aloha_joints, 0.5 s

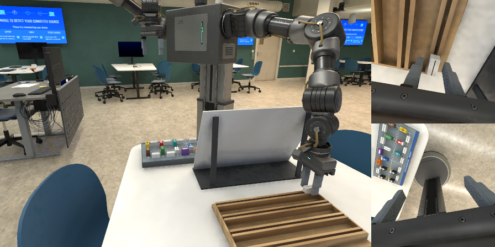R joints 119 14 -80 143 -76 30 -134, 301 -99 455, 0 0 -100, 0 -100 0, 110. L joints 70 73 -126 70 -36 10 -122, 335 681 52, 0 0 -100, -60 -80 0, 36. Torso joints 835. Base. Camera 1064 794 479, -71 -63 -32, -66 75 0
[1.229, 1.269, -2.199, 1.228, -0.621, 0.179, -2.127, 0.33, 2.074, 0.250, -1.397, 2.504, -1.319, 0.517, -2.347, 1.00, 0.835, 0.000, 0.000, 0.000]

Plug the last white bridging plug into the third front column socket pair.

[1.222, 1.264, -2.199, 1.220, -0.616, 0.184, -2.126, 0.00, 2.073, 0.250, -1.397, 2.504, -1.319, 0.517, -2.347, 1.00, 0.835, 0.000, 0.000, 0.000]
